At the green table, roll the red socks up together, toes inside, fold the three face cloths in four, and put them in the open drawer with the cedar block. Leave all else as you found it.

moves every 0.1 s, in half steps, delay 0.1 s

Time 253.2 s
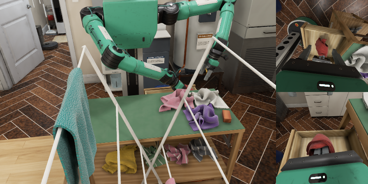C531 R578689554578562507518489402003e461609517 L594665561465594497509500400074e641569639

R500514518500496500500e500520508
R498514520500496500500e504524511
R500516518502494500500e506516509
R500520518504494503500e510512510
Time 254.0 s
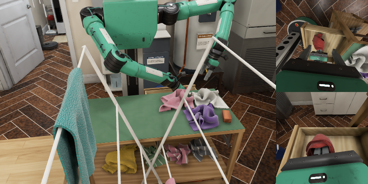C531 R579697561576563515525492403003e463615520 L594665561465594497509500400074e641569639

hold
R498498502
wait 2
R498498502
R496498501 L496496501
hold
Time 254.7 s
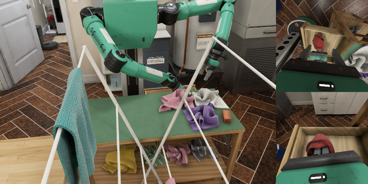C531 R579697561576563515525492403003e463615520 L594665561465594497509500400074e641569639

hold
hold
hold
hold
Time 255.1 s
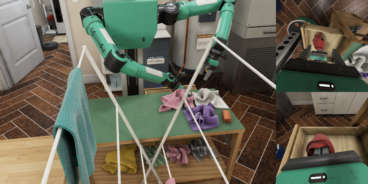C531 R579697561576563515525492403003e463615520 L594665561465594497509500400074e641569639

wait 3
Re491520504
Re480536506
R500498502e476542509
R499498504e477544512 L498498502
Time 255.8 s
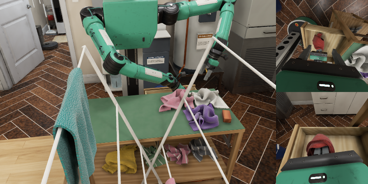C531 R579697561576563515525492403003e459621521 L594665561465594497509500400074e641569639

Re474546515
Re474550519
R499498504e475552523
R499498504e474556529
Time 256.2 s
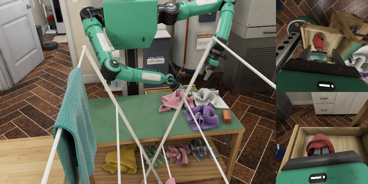C531 R579697561576563514525492403003e453632525 L594665561465594497509500400074e641569639

R499496504e474560536
Re475562542
R500496502e478562547
R500496502e481562553
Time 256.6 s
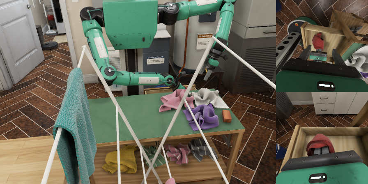C531 R579697561576563514525492403003e447646534 L594665561465594497509500400074e641569639

R501496504e486560560 L498498502
Re488560569
R500498502e493556574
R500500502500498500500e498548569
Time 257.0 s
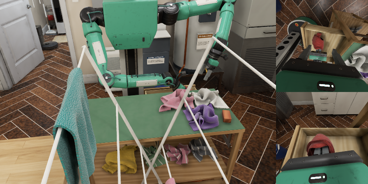C531 R579697561576563514525492403003e443659548 L594665561465594497509500400074e641569639

R500508508502496500500e504526542
R499516514502494500500e508504510
R499518516502492502500e511494496
R498518518504490503500e513494495
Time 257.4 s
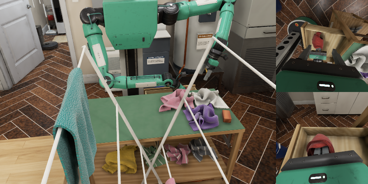C531 R579700563575563518528493404003e444662553 L594665561465594497509500400074e641569639

R498516518503490505500
R498512520503490505500
R498510520504488503500
R498510520504488503500
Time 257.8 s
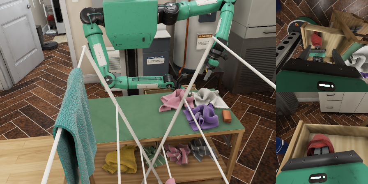C531 R579704567572565525535496407003e446660552 L594665561465594497509500400074e641569639

R498508520502488502500
R498506520501488504500
R496504518503490505500
R497502516503490505500
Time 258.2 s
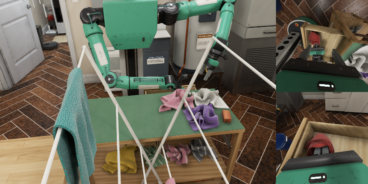C531 R579706571568566532543499410003e449659551 L594665561465594497509500400074e641569639

R498500510
R499498506500498500500
hold
R498498502
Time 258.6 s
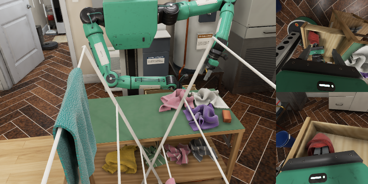C531 R579706572566567535547500412003e450659551 L594665561465594497509500400074e641569639

hold
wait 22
R498498502500500500510
R498498502500500500507
hold
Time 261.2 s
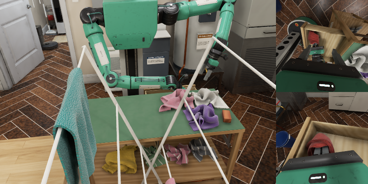C531 R579706572566567535546500411012e450659551 L594665561465594497509500400074e641569639

hold
hold
R496498499494500507500
R493498496491500514500
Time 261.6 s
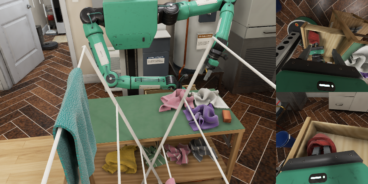C531 R578706572564569534547500411010e450658551 L594665561465594497509500400074e641569639

R483488492494500511500
R474480488
R479484492
R492494498500500500500
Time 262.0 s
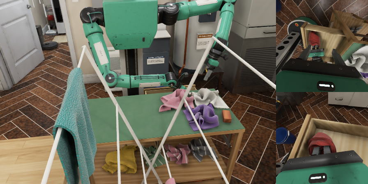C531 R575703570561573532547500412010e448657548 L594665560465594497509500400074e641569639

hold
hold
hold
hold
hold
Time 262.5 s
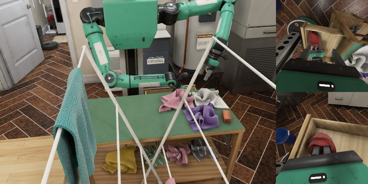C531 R575704570561573532547500412010e448657548 L594665561465594497509500400074e641569639

hold
R494500499501504496500 L483524511504496501496
R491500496504508493500 L467550522506492501500
R491500496504510493500 L462558525508490500496
R491500496504508493500 L462558525508490500500
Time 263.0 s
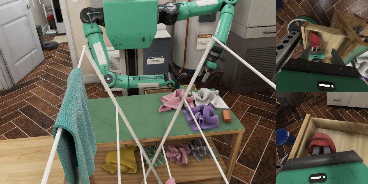C531 R574704569564570531543500410010e445659549 L590672563465594499513504401066e642572634

R491502496504508491500 L462558525508490502496
R491502496504510491500 L465558523508490502500
R493498496504510491500 L474556515508492500496
R493498494504510489500 L482556510508492500500
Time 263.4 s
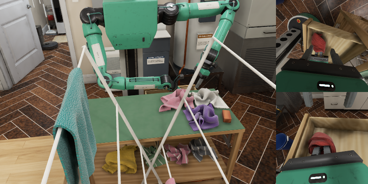C531 R572704568570565528537500407010e440662551 L582685568464593502520510403058e644578626

R493500494504512489500 L484554507506492501496
R493500496502512488500 L489550506506492501500
L493530507504496501496
hold
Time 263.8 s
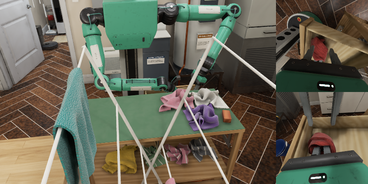C531 R571705567577559524529500404010e435665555 L580697569463593505526515405050e644584620

hold
hold
hold
R498498500 L493512503498500498500
L487528503496498497500
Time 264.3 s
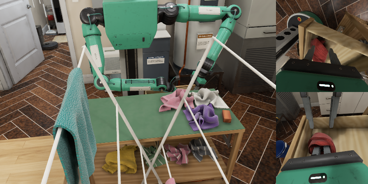C531 R571705567577559523529500404010e435665555 L579698569463593505526515404050e644585619

L485534503495498497500
R498498502 L487532503495498497503
L487532505495500497500
L487530503
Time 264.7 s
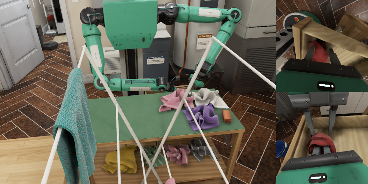C531 R571705567577559523529500404010e435665555 L577705570465594501527511404053e644589615

L491518502498500500500
hold
hold
L498498502498500498496
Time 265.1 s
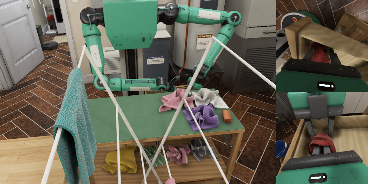C531 R571705567577559523529500404010e435665555 L576709570465594500527510404053e643591614

hold
L498500500500500500496
hold
L498498500500500500496
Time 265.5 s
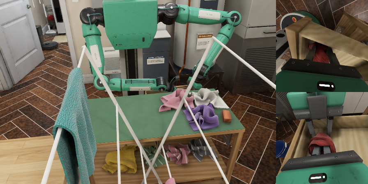C531 R571705567577559523529500404010e435665555 L576709570466594500527509404045e643591614

hold
L498498502500500500496
hold
L498500502500500500496
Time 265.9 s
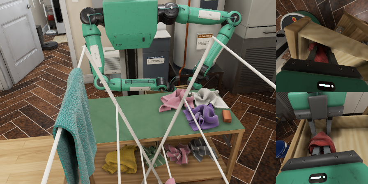C531 R571705567577559523529500404010e435665555 L575709570466594500527510404037e643591614

hold
L500498502500500500497
hold
hold
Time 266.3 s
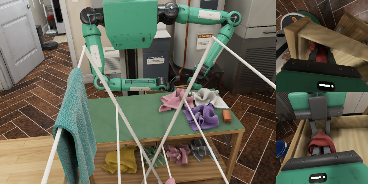C531 R571705567577559523529500404010e435665555 L576709570466594500527510404030e643591614

L498498500
L498498500498500500496
hold
L498498502500500500496
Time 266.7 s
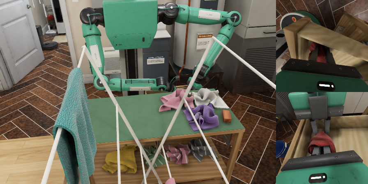C531 R571705567577559523529500404010e435665555 L576709570466594499527509404026e643591614

hold
L498500500500500498496
hold
L498498502500498500496
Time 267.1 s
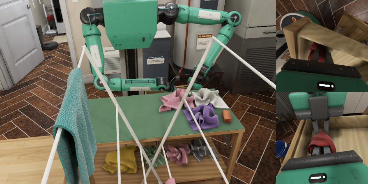C531 R571705567577559523529500404010e435665555 L576709570466594500527509404018e643592613

hold
hold
hold
L498498502500500500496
hold
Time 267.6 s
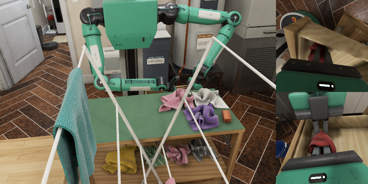C531 R571705567577559523529500404010e435665555 L576709570466594500527509404010e643592614

L498500500500500500497
hold
L498498500500500500497
hold
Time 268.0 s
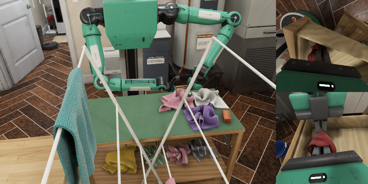C531 R571705567577559523529500404010e435665555 L575710570466594500527510404004e643592613

hold
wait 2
L500498502498500500506
hold
L498498502
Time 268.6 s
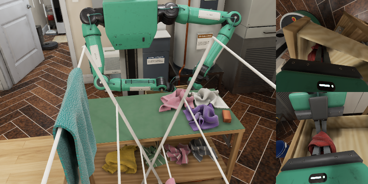C531 R571705567577559523529500404010e435665555 L576709570466594499527509404005e643592614

hold
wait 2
R492494500500500498500
R486492499501500496500
R482490496
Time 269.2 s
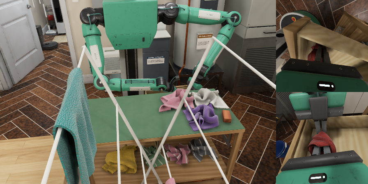C531 R570704567578558523529500404010e433665555 L576709570466594499527509404005e643592614

R480490496503500496500
R480490496
R480492496501500496500
R482488496
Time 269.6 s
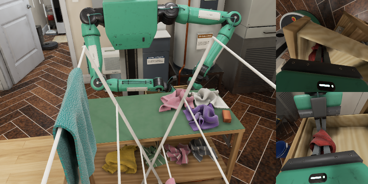C531 R566703565579556524529500404010e429665554 L575709570466594499527509404005e643592613

R484490499501500496500
R488494500
hold
hold
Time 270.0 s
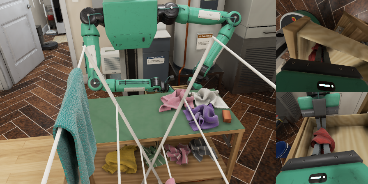C531 R563701565580554524529500404010e426665553 L575709570466594499527509404005e643592614

hold
R492494498498500508500
R483492494495500515500
R479492494494500517500
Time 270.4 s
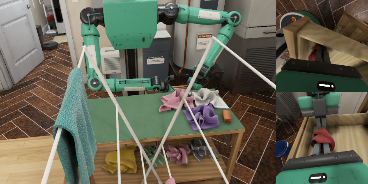C531 R562701564577559523529500404010e426664552 L576709570466594499527509404005e643592614

R479490494494500517500
R480490496495500513500
R480488496496500507500
R478488496499500506500
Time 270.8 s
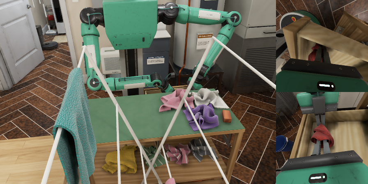C531 R558699563571567521529500404010e425663550 L576709570466594499527509404005e643592614

R478488496499500506500
R480488496496500507500
R480484496496500507500
R480484496499500506500
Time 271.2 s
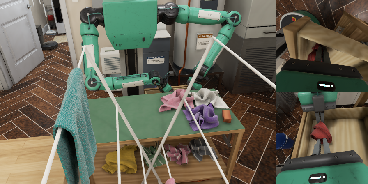C531 R553696562567571520529500404010e423662548 L576709570466594499527509404005e643592614

R480482496499500506500
R480480496
R482476496500500502500
R482474496500500502500
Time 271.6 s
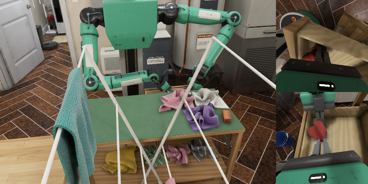C531 R550692560565573520529500404010e421660545 L576709570466594499527509404005e643592614

R484476499500500502500
R490484500500500502500
hold
hold
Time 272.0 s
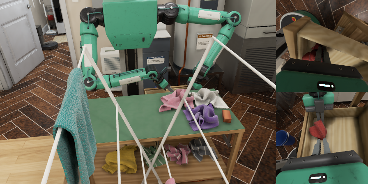C531 R548689560564574520529500404010e420659544 L575709570466594499527509404005e643592614

hold
hold
L498496502500500500517
L498492502500500500527
L500490502
